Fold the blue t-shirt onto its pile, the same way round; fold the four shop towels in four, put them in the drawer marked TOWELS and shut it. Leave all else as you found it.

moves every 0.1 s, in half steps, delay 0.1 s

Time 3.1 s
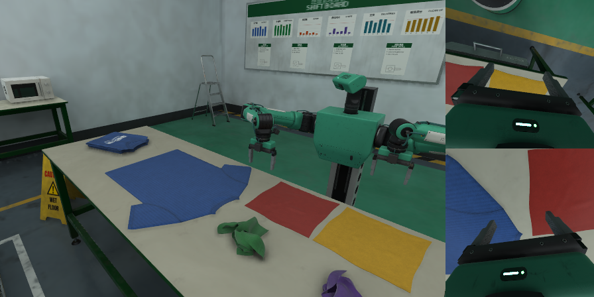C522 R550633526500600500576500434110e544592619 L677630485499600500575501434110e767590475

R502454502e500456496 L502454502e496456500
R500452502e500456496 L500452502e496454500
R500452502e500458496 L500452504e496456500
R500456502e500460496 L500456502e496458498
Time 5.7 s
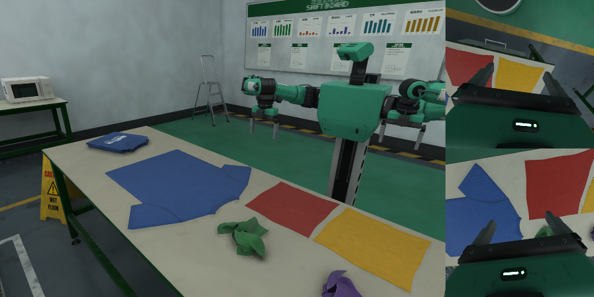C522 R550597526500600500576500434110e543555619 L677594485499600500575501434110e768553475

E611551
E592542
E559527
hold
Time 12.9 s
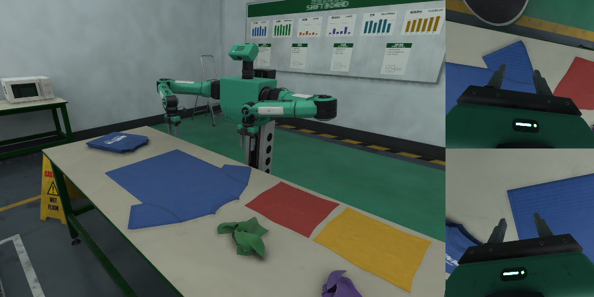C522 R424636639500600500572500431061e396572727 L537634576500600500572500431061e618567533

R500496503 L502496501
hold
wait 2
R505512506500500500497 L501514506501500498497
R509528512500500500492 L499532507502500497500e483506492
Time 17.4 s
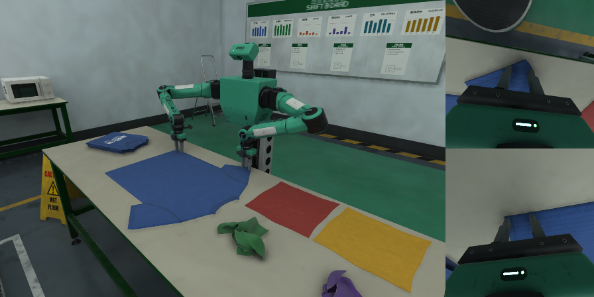C522 R431667645499600500572500430033e396584727 L538667581503600504572500430033e607580530

hold
R502504504500500500497
hold
hold
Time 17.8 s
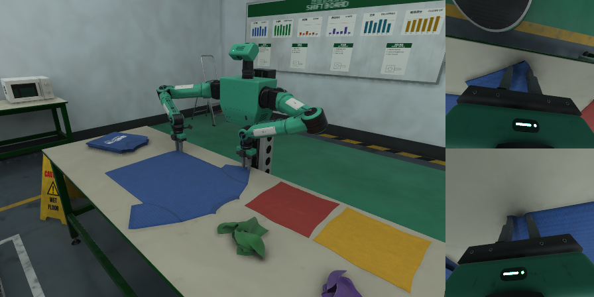C522 R431667645499600500572500430029e396585727 L538667581504600503572500430030e607581530

hold
R500504503501500498495 L502504501501500498493
hold
L502504501500500500500
hold
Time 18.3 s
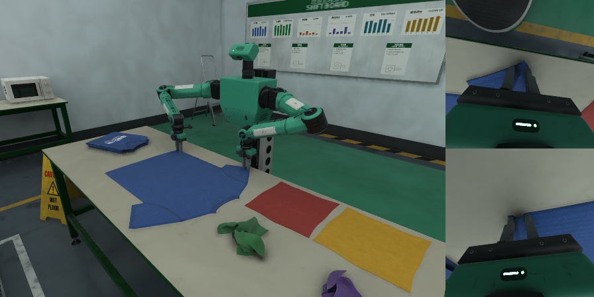C522 R431667645500600500572500430024e396584727 L538667581504600504572500430024e607581530

R502504501500500500493 L502504501500500500494
hold
hold
hold
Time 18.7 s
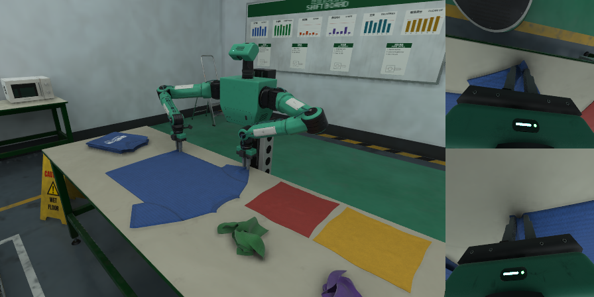C522 R431667645499600500572500430017e396584727 L538667581503600504572500430018e607581530

R502504504500500500493 L503504500498500499493
hold
hold
hold
R502504501501500498496 L502504501501500498497
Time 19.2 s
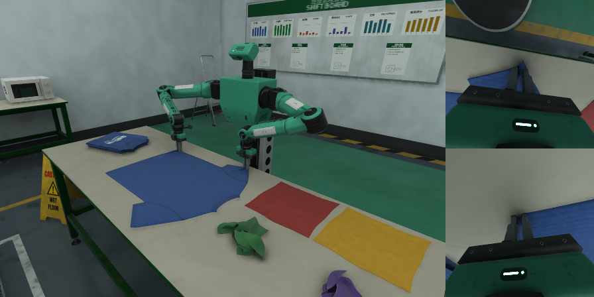C522 R431667645499600499572500430011e396584727 L538667581504600503572500430011e607581530

L502504501501500498497
R502504501500500500503
hold
R502504504500500500495 L503504500500500500495
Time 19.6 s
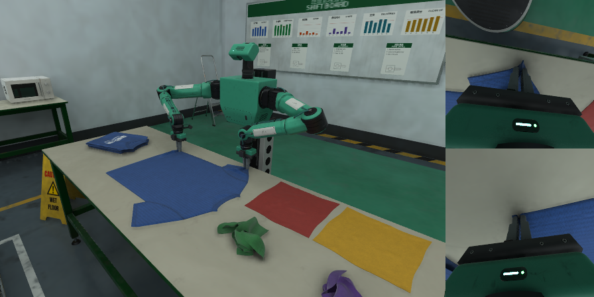C522 R431667645499600499572500430007e396585727 L538667581504600504572500430007e607581530

hold
hold
hold
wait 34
R500498500502500497500 L497490498
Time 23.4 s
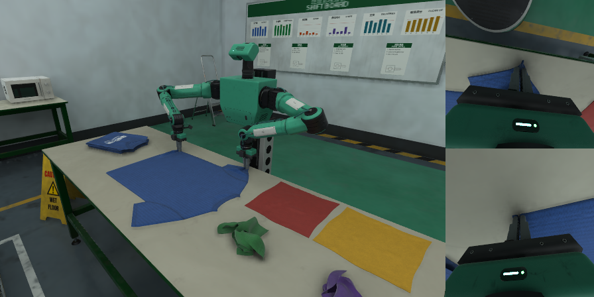C522 R431666645499600499572500431004e396585727 L538667581504600504572500430004e607581530

R498490496504500495500 L489476494501498498500
R493480492505500496500 L479460488501498498500
R490474490506498495500 L471448485502498497500
R490472487506498495500 L469444481
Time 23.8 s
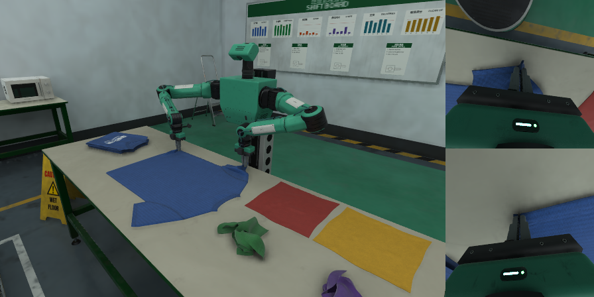C522 R429662643503600504572500431004e396583725 L533658578505600506573500431004e605577529

R490472487505498494500 L469446481502498497500
R490474487505500494500 L469448478e482466496
R488476486506500495500 L467448474502500497500
R487476485506500495500 L468450473
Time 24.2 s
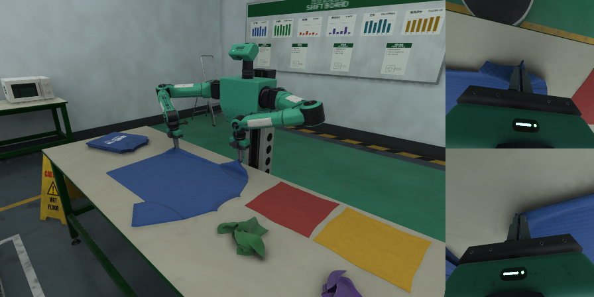C522 R427658640507599507573500431004e395581722 L527649573507600507573500432004e602570529

R487476485505500496500 L468450470501500498500
R487478485504500495500 L466452469501500498500
R488480483505500494500 L465452467502500497500
R485480483506500495500 L463456466502500497500
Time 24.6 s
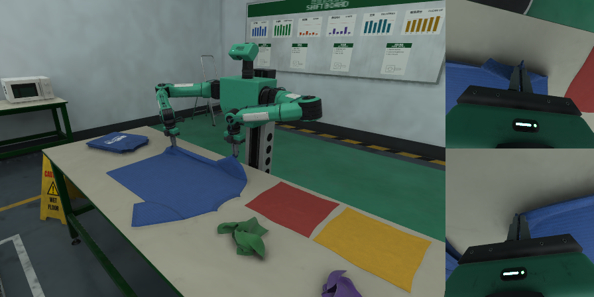C522 R424653636511599511573500431004e395580719 L519638566509599509573500432004e599566528

R484482482506500495500 L461460465
R485484481506500495500 L461464465504500498500
R485486481508500493500e499490469 L461468462e467484500
R482486481508500493500 L460470461502500497500e462480500
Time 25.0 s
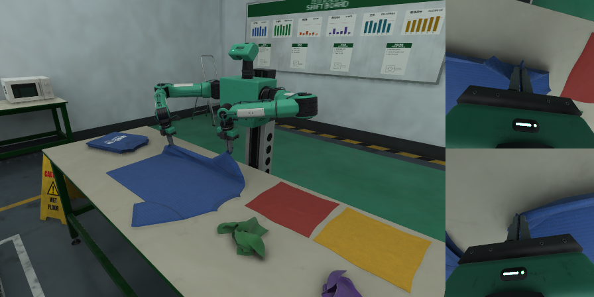C522 R420650632516597517573500431004e395578713 L510630557511599511573500432004e593563528

R482486481509500492500 L459470458504500495500
R480486480509500492500 L456474458505500496500
R480490480509500492500 L456482456505500496500
R482496481509500492500 L458492457504500495500
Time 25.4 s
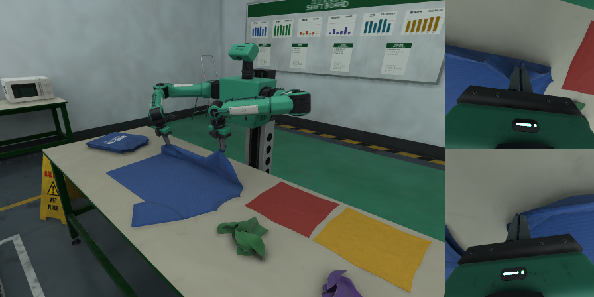C522 R416648628522595523573500431004e395578706 L501626548514598515573500432004e585561528

R484500482509500492500 L459502458502500497500
R484504482508500493500 L461514459502500497500
R484508482508500493500 L462522458502500497500e448512502
R484512482508500493500 L461530459502500497500e446514504
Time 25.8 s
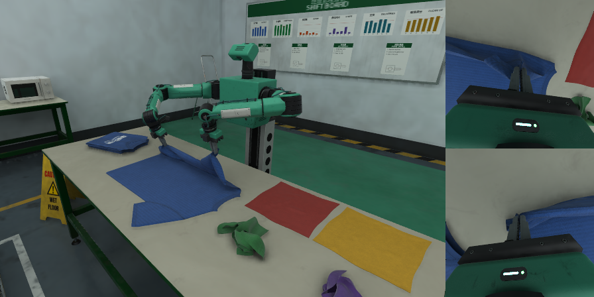C522 R411649623528591530573500432004e396579699 L491629538517597518573500432004e575563528

R485514483508500493500 L461536459502500497500e445520505
R485514483508500493500 L462538460502500497500e447526507
R484512485508500493500 L464536462503500500500e447528507
R485514486506500492500 L464536465503500500500e447524509
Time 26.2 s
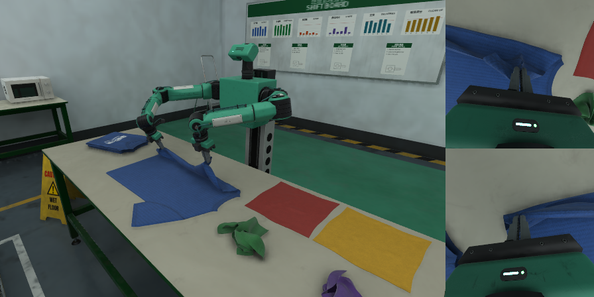C522 R408652619533588535573500432004e398582692 L483637529519596521573500432004e564567530

R487516485505500494500 L464538465
R485516486506500495500 L466540466500502500500
R485514486508500493500 L467544464501502498500
R487516487508500493500 L469546465
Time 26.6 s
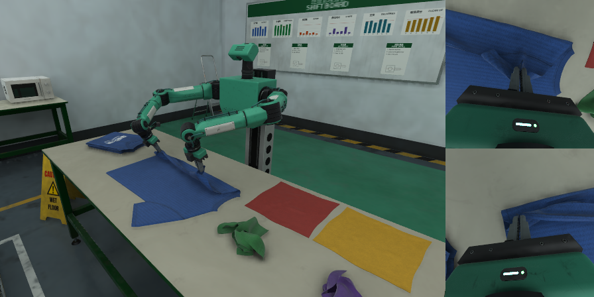C522 R404656615538584540573500431004e400585684 L476646521521595523573500431004e553573532

R487518487506500495500 L469544468
R487516487506500495500 L469546471500500500500
R487516487508500493500 L471546469
R489516489506500495500 L474544472
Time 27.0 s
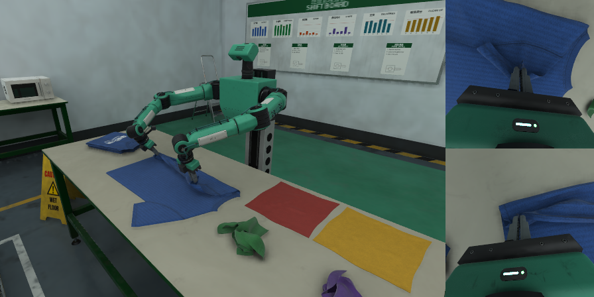C522 R402659613541580543573500431004e403590676 L470655514521595523573500431004e542581537

R490514490506500495500 L477540477
R493510492 L484532485
R497508498502500497500 L490522490
L496510495
